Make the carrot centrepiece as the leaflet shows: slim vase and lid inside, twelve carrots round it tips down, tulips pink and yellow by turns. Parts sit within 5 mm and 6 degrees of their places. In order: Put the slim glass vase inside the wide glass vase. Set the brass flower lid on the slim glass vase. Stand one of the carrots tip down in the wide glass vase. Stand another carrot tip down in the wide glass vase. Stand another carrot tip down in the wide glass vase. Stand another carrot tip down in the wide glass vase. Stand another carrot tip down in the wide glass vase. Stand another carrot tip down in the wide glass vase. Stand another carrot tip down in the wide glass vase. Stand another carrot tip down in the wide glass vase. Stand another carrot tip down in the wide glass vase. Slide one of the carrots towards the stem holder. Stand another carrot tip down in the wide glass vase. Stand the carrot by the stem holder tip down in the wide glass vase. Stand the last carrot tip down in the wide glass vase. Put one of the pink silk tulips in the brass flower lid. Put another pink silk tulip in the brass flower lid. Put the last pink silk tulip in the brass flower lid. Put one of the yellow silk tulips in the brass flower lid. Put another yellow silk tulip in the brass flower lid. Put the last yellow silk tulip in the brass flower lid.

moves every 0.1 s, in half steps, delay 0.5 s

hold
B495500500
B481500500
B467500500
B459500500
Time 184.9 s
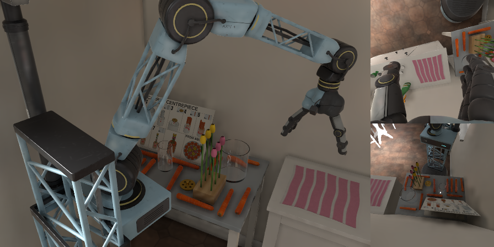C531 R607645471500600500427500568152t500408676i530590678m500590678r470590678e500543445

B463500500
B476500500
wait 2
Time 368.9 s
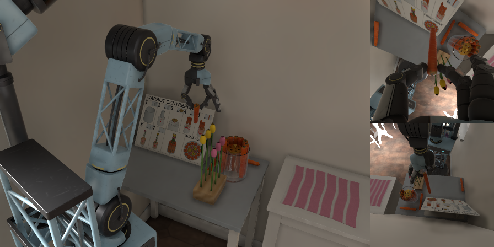C531 R516669572500600500599500512021t500477676i530597676m500521678r470595676e464573472

R524500498500416500500
R524500498500416500500
R524500498500418500500
R524498498500418500500
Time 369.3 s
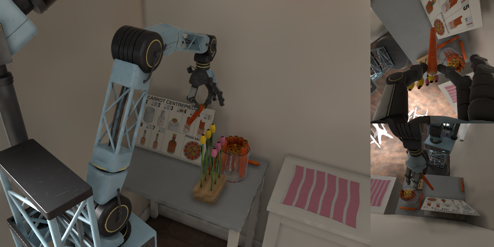C531 R521669572500600500575500567021t500477676i530597676m500521678r470595676e468574472

R524500496500418500500
R524500496500416498500
R524500498500416498500
R524498500500414500500
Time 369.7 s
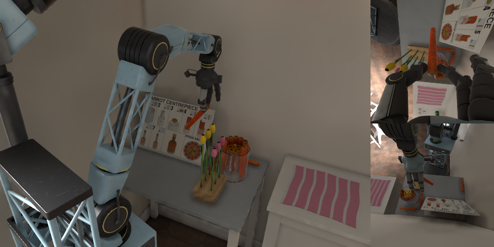C531 R526669571500600500530500595021t500477676i530597676m500521678r470595676e472575472

R526500497498414500500
R526500496498414500500
R524500498500416500500
R522500498500422500500
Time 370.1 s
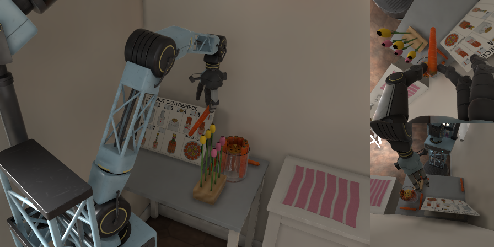C531 R531669571500600500470500595021t500477676i530597676m500521678r470595676e476576471

R520498499500430500500
R516498497500448500500
R510500498500468500500
R504500499500484498500
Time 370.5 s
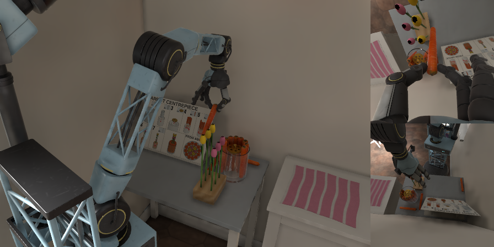C531 R536669570500600499419500559021t500477676i530597676m500521678r470595676e482578470

hold
hold
hold
R492496499506500501500
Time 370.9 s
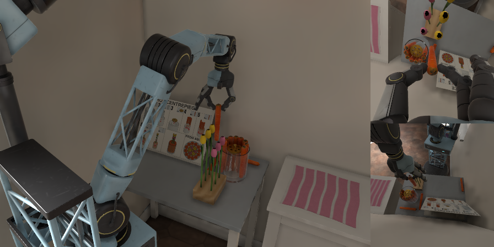C531 R540669570500600500402500518020t500477676i530597676m500521678r470595676e487579469

R483494497513500502500t500507498m500489497
R479492494516500501500
R479492494518500501500
R479494496516500501500
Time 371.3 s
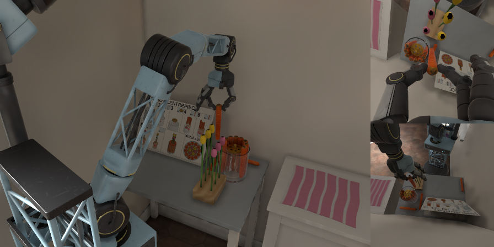C531 R540669570501600500401501514019t500478676i530597676m500520678r470595676e487579469

R485494495514500502500
hold
R498498498
hold
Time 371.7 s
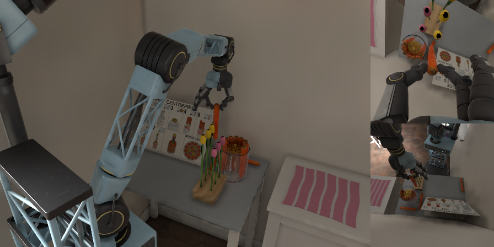C531 R537668570500600508401499514019t500478676i530597676m500520678r470595676e484577465

hold
hold
hold
Rt500511496i500500499m500482493r500501500
